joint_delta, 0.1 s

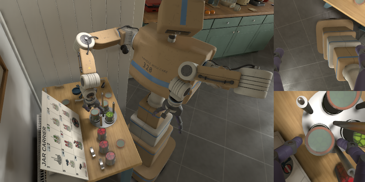R joints 100 15 -123 85 -70 19 41, 379 -224 86, -19 -9 -98, -45 89 0, 62, tips 0 -39 146, 0 40 146. L joints 132 28 -107 129 -69 30 -80, 295 196 273, 0 0 -100, -1 -100 0, 126, tips 0 75 146, 0 -74 147. Torso joints 533. Base. Camera 817 322 955, -61 -37 -70, -60 79 10

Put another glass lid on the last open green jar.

R501501501500498502501503t500498500i500501500 B500500500
